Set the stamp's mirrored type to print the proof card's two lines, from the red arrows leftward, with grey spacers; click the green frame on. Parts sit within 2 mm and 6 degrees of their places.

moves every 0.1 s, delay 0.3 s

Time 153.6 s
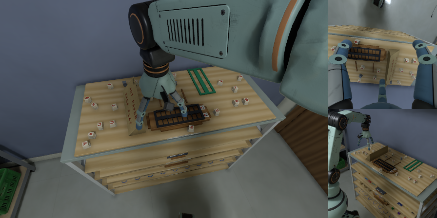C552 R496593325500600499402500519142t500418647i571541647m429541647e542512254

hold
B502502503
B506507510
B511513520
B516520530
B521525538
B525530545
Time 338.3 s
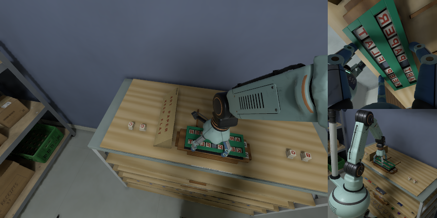C552 R546641319501600503594498534122t500431647i563537647m442530648e552513259

R500506500
R500505500
R500504500
R500503500
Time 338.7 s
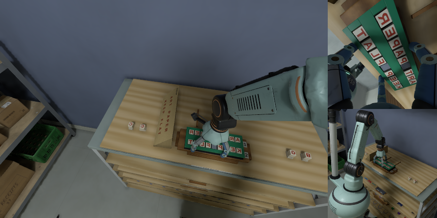C552 R546643319501600503594498534122t500431647i563537646m442530649e552514261

hold
hold
R500500500
hold
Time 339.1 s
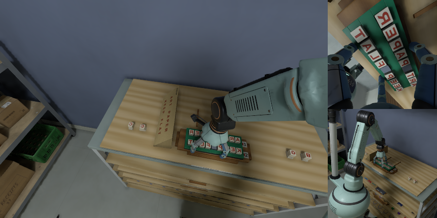C552 R546645319501600503594498534122t500431647i563537646m442530649e552515262

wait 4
Rt500502500i495496501m502501500
Rt500499500i500500501m500500501
Rt500498500i502501500m498501500
Rt500496500i503502500m496502500
Rm497502500
hold
Rt500497500i499499500m498503499
Rm498504499
R500497500i498499500m497504498
R500491499
R501486500t500513499i490494500m508497498
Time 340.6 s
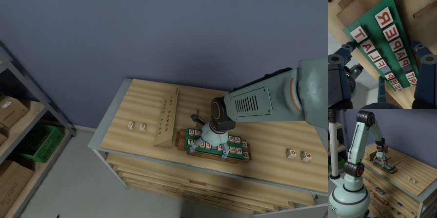C552 R546645319501600503594498534132t500426647i567539646m438533649e552515262

R501483500500498500500i489493500m509496499
R503487502499494500500i489494500m510495499
R505493504499488500500t500505500i489494500m510494500
R507499505499485500500t500504500i495497500m509495500
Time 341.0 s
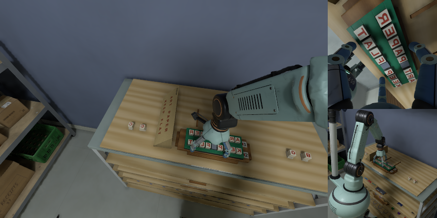C552 R546641319501600503594498534123t500431647i561535647m440534647e552514260

R508500504499484500500t500504500i495497500m505497500
R508500504499483500500t500506500i496497500m504498500
R508500505499483500500t500499500i494497500m506497500
R507500505499485500500t500514500i477486497m524486497
